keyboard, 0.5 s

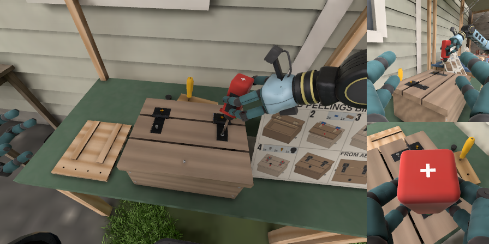R 132 270 309, -62 61 49, 61 -2 79, 35, tips 19 -26 130, 19 26 131, -19 26 131, -19 -25 131. L -339 268 197, 85 -30 43, 45 0 -89, 80, tips 19 48 131, 19 -48 131, -19 -48 131, -19 48 131. Base. Head 8 49. Camera 582, 0 76 66, 100 0 0

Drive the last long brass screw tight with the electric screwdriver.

R> a10 r24 w6 q4 x15 L> d1
